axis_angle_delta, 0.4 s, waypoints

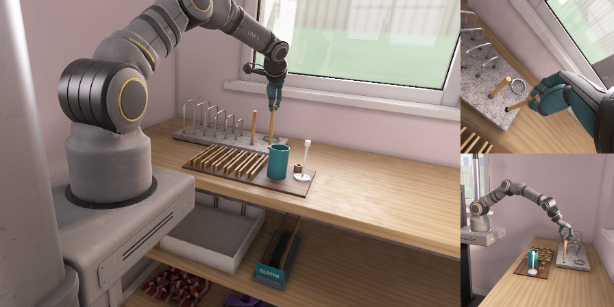R 664 -110 169, 0 0 -100, 100 0 0, 5, tips 14 32 103, 19 50 102, 3 49 102. Base. Camera -306 -359 388, 87 34 -37, 39 -92 6

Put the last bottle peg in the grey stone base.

position: 0.0 0.0 -0.8; rotation: 0.01 0.99 0.13 0.5; gripper: 0.0; thumb: 0.0 0.3 -0.1; index: -0.1 -0.2 -0.1; middle: 0.0 -0.2 -0.1
base: 0.0 0.0 0.0
